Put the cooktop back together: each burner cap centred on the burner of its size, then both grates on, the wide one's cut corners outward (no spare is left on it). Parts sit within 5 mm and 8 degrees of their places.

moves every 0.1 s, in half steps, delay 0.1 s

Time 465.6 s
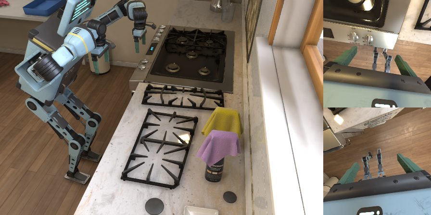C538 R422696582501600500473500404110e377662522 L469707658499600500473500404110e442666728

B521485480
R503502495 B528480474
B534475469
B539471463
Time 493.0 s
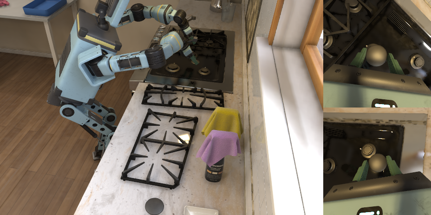C538 R556727655560580509515500401052e493679579 L557728726546588514529499404061e460683747

R554502543500488500500 L511544512
R568506555500484500500 L505544506
R572518556500484500500 L501530501
R565532552500484497500
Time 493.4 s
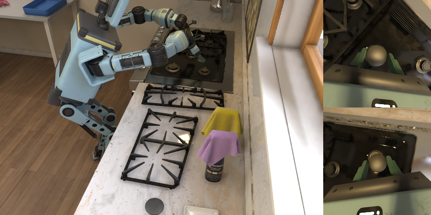C538 R568728664558580515524500403052e495683589 L558737728546588514530500405061e461688747

R541542531500490497500
R516542512
R504526502
R500510500
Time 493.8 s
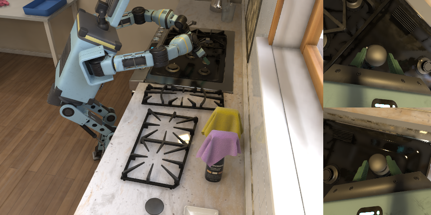C538 R576736670558580518530500405052e497689599 L558737728546588514530500405061e461689747

hold
hold
R497518497 L500520500
R497538494 L499542501
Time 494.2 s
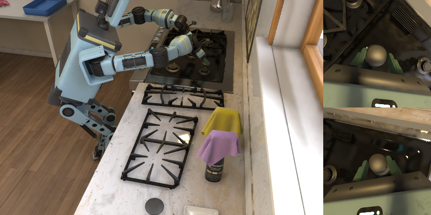C538 R576737670558580518530500405052e497690599 L558737728546588514530500405061e461689747

R497552494 L499556501
R500548497 L500554500e500518503
R497536500 L499540499
R499520501 L499524499
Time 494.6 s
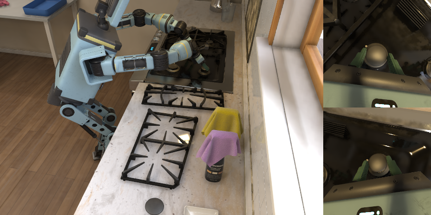C538 R575747669558580518530500404052e498694598 L558748728546588514530500405061e462693748

R497510500
R500506500 L500502500
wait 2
R500506500500500500514 L500502500500500500513
hold
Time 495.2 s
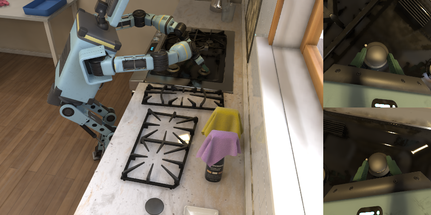C538 R575748669558579518530500405052e498695598 L558750728546588514530500405061e462694748

hold
hold
hold
hold
R492488497 L496488498
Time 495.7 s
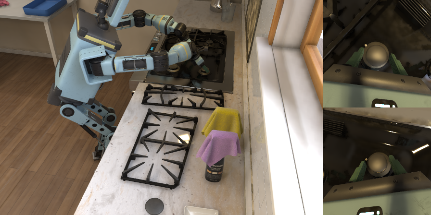C538 R575749669558579518530500405066e498696598 L558751728546588514530500405074e462694748

R483474493 L488474495
R468450488 L475452493
R457432485 L468436491
R457418479498504504500 L467418490501498501500
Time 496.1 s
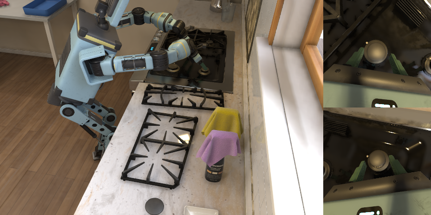C538 R570741668558579518530500405066e498692594 L554743727546588514530500405074e460691751

R468420467498514510500 L467416481498494504500e487448501
R481442434497534521500e488456484 L460438455495480512500
R490476405497552530528 L451472431492464521497
R495494389498562534500 L448492412487456525500
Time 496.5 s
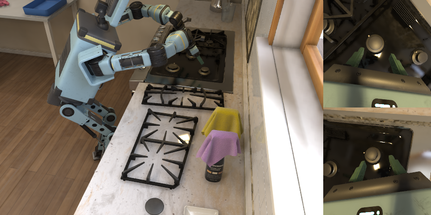C538 R564727657552585507513501401066e495682588 L546728720539590517540499408074e458681751

R495504389501562537500 L447500408486454526500
R492504395506562537500 L446504409483454526500
R491504400509562535500 L448504412482456522500
R495502419510550526500 L459502430485464516500e505500461
